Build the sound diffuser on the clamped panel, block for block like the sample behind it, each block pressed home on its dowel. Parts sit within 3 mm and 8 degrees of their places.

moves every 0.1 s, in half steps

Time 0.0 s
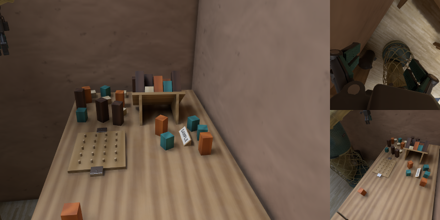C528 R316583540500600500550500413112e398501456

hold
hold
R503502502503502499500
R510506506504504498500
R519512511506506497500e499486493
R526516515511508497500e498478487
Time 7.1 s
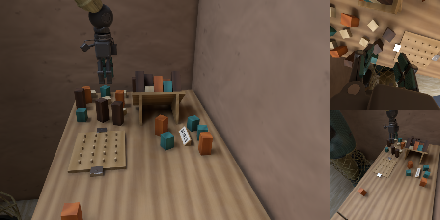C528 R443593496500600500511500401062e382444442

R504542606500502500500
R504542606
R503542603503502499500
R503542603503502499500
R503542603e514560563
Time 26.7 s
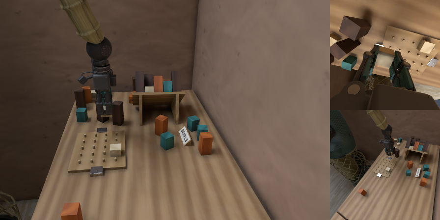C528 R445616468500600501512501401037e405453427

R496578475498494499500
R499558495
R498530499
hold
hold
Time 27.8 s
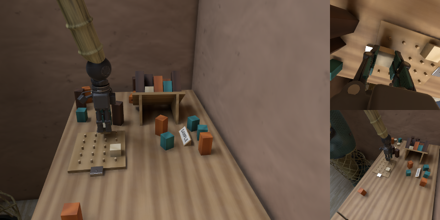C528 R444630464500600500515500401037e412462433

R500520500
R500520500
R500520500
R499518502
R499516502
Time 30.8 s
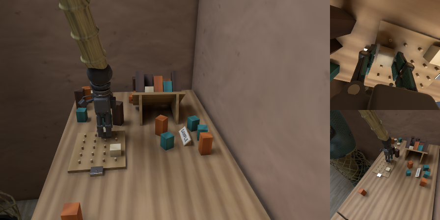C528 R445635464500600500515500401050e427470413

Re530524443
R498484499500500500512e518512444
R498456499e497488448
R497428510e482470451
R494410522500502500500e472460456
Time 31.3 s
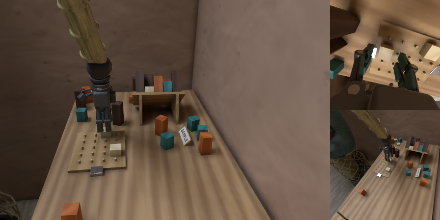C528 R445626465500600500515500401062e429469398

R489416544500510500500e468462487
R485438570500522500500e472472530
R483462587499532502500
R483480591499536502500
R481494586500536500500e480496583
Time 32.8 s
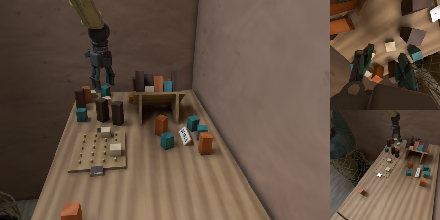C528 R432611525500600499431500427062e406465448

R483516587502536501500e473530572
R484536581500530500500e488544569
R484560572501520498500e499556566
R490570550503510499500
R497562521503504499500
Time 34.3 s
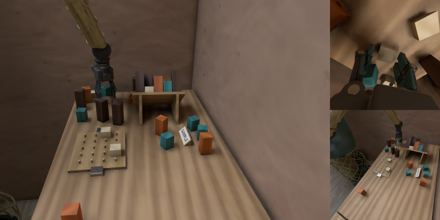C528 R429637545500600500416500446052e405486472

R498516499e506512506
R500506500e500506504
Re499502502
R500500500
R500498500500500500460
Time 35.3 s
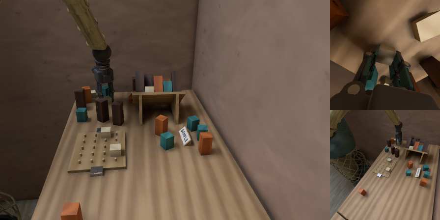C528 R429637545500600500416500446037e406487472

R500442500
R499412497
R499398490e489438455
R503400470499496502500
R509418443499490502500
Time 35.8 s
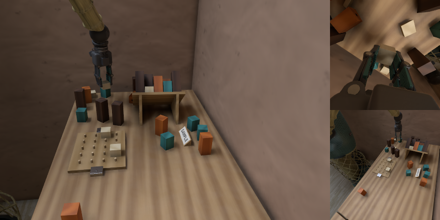C528 R429614540500600500417500444037e403472462

R515446417500484500500
R518468400500478500500e522458413
R517488393497472501500e533470410
R519498389497470501500e534478411
R519500389498468499500e530480411
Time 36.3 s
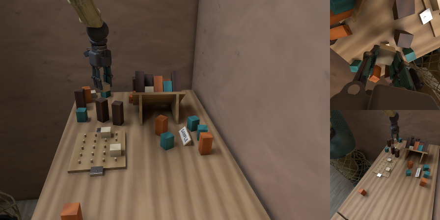C528 R434608516500600501430501428037e408461439

R517500390498466499500e528484410
R517498390498466499500e527486407
R518500391497466501500
R518500391499464502500
R518500391498464499500e520496396
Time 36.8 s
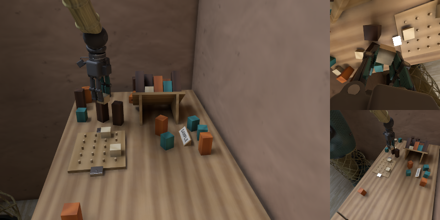C528 R439608483500600501460501408037e416457412

R518500391498464499500
R519500389498464499500
R519500389498466499500e510504390
R517498390498468499500e505508386
R517498390498468499500e499512384
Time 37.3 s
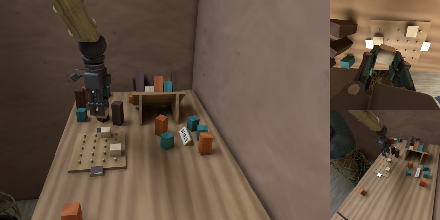C528 R444608453500600501492501400037e419458382

R518502391498470499500e494514389
R518510391498472499500e494520393
R518522395497476501500e495524407
R516546412497482501500e507528444
R513568436497490498500e522530482
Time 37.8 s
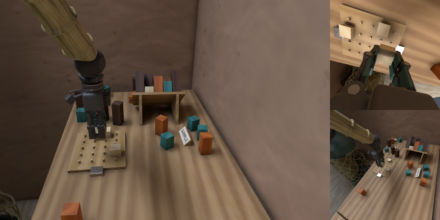C528 R448615427499600501514501401037e419465355

R508570466
R502556488498500499500
R498528499
R499508502
hold
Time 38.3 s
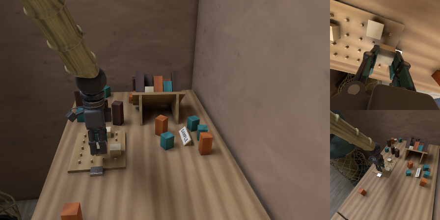C528 R448625424500600500515500401037e424469359

R500498500
hold
hold
R501508503500498500500
R502516504
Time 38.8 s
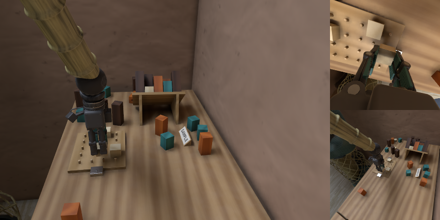C528 R449626424500600500516500401037e425469359

R502526504500498500500e518516513
R501532503
R500532500
R500524500
R497518501
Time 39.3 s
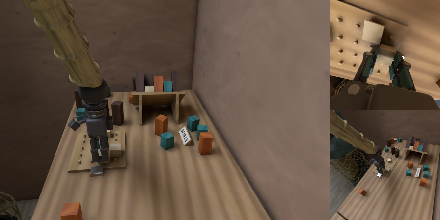C528 R449633424500600500516500401037e429473364

R500522500
R500520500
R499518502e509512508
R500520500e510514506
hold
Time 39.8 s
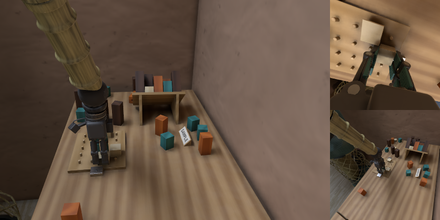C528 R449635424500600500516500401037e431475366

R500508500
R500496500
R500494500
hold
hold
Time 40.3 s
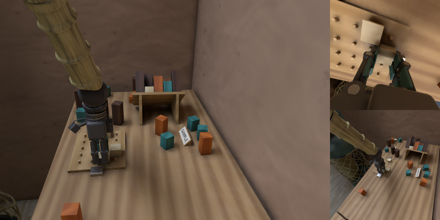C528 R449635424500600500516500401037e430474366

R499494502500500500513
hold
hold
hold
R499484502500500500512
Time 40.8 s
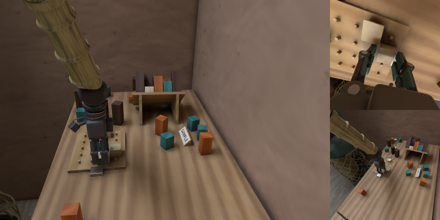C528 R449634424500600500516500401050e430474366

R500458504e478482467
R494434519500496500500e470476464
R488424546500490500500e472472484
R484436576500482500500e487476515
R481456598500472500500e504490541
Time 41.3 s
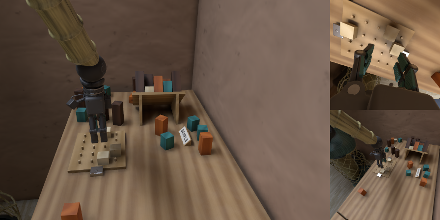C528 R446618436500600500526500403062e424468362

R479476601500466500500e516500557
R478486596500464500500e519508559
R477490593502462501500
R480492592502462501500
R481492590502462501500e518514557
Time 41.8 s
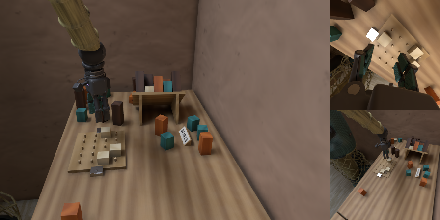C528 R441614462500600500557500418062e428469379

R481492586500462500500e519516552
R482490584500464500500e516516553
R479490585502464501500e513516554
R480492588503462499500e512518555
R480492588503462499500e511520557
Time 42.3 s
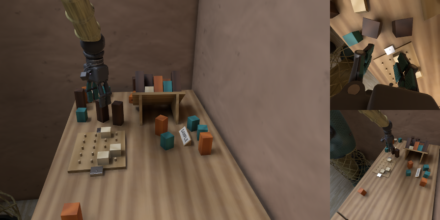C528 R436612485500600500582500443062e432473394

R479490589500464500500e511520562
R480490592500464500500e510522563
R479498598502464501500e508528571
R478512600502466501500e507534580
R481536590503472499500e508542583
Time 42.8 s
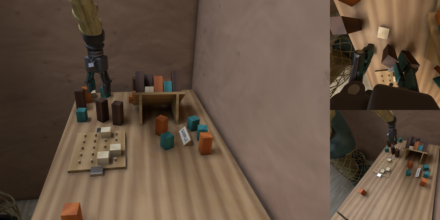C528 R431611508500600499595500470062e434480414

R486564568501484498500e510548579
R492574539501494498500
R497566514
R499544502
R499520497
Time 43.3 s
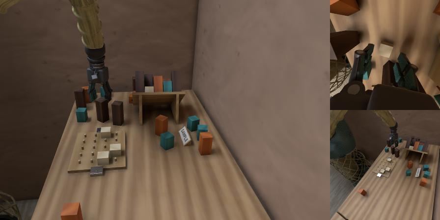C528 R429627518500600500597500478062e436490429

hold
hold
hold
R498518503
R499536506e508526514
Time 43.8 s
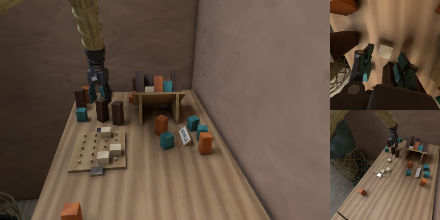C528 R428630518500600500597500477062e436490430

R500544504e509530517
R501538503500500500486
R499526502
R497516501
hold
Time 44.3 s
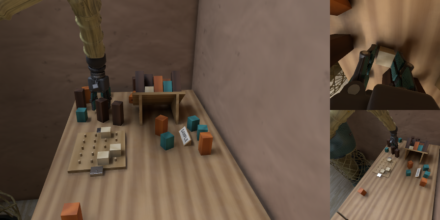C528 R428638519500600500597500477048e437496434

hold
hold
R500500500500500500460
R500500500500500500460
R500500500500500500460
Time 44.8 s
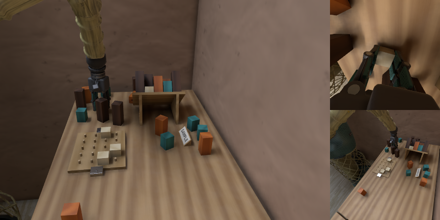C528 R429638519500600500597500477037e437496434

R500500500500500500490
R500484500500500500490
R498458499500500500490
R498428499e494464467
R497404501e491454456
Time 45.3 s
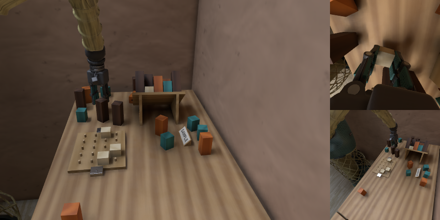C528 R429630519501600500597499477037e436491430

R500396496e488450452
R500398488499502502500e487448446
R498414471499510502500e483450444
R495440451500522500500e483452442
R493468439500532500500
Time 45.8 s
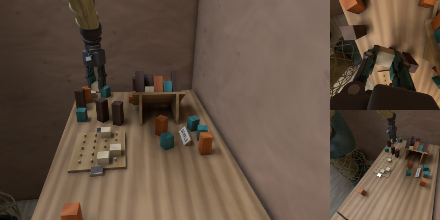C528 R428605511501600501594500466037e432477415

R495488440499536502500
R495502444499536502500
R497508448499536502500
R497510448498536499500e488480477
R495512449498536499500e487480479
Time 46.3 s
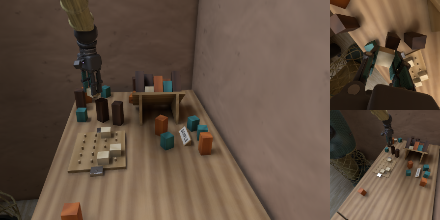C528 R427607495500600500577500437037e428470406

R496512450500536500500
R495510451499536502500
R495510451499536502500
R496510450500536500500
R496512450500536500500e482478487
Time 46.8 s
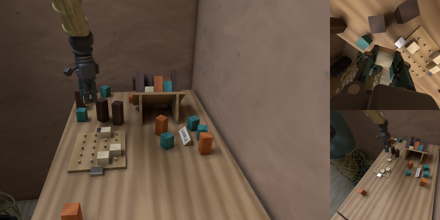C528 R426610482500600501552501414037e423463401

R495514449500536500500e485482489
R496518447498536499500
R496526442497536501500
R494540441499532502500
R496562442500528500500e497504533
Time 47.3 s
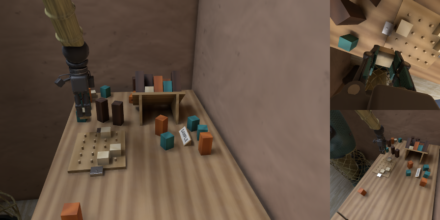C528 R425616468500600500524501403037e419459401

R497570452500520500500e504512550
R498560476e505518556
R498540492498502499500e505514544
R498518499e502508522
Re500500504
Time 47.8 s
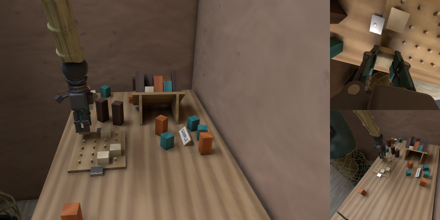C528 R425629462500600500515500401037e420462412

hold
hold
R500506500500498500500
R501512498500496500500
R501518498
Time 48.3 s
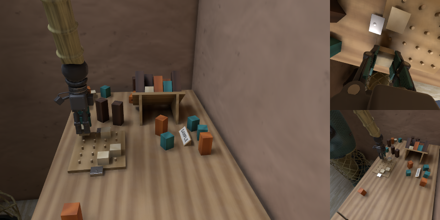C528 R425631461500600500516500401037e421463413

R501520498
R500520500
R499520502
R497518501
R500516500
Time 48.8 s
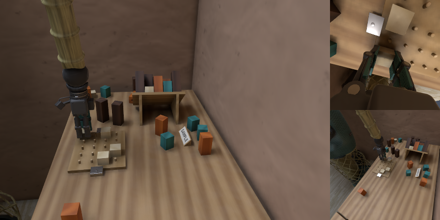C528 R425635461500600500516500401037e421465419

R498520499
hold
R498508499
R498496499
R498492499
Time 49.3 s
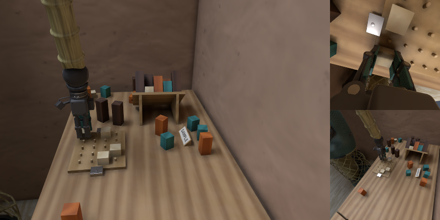C528 R425635461500600500517500401037e421465419

hold
hold
R499492502502500501513
hold
R498496499
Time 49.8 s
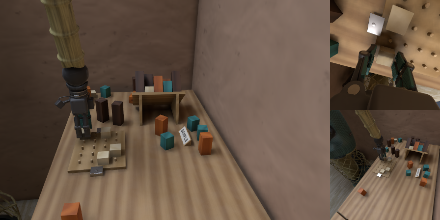C528 R425634461500600501516501401050e421464418

hold
R500486500500500500512e502496476
R500456500e498480443
R499426506e488468424
R499408522e480466422
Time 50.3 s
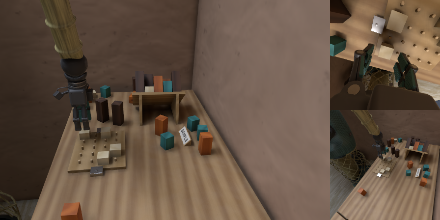C528 R425623462500600501516501401062e420460408

R499418550497506501500e483476453
R500440581497512501500e488490505
R501466604500516500500e495502550
R497488614502520501500
R497500614502522501500
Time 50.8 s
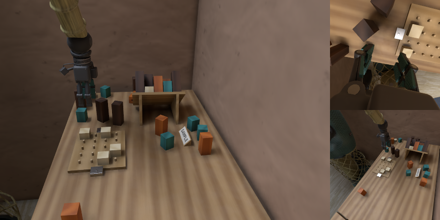C528 R425612486500600500503500400062e417458411

R498502612500524500500e492520590
R499502615500524500500
R498504612502524501500
R498504612502526501500e487526583
R497502614503526499500e486530582
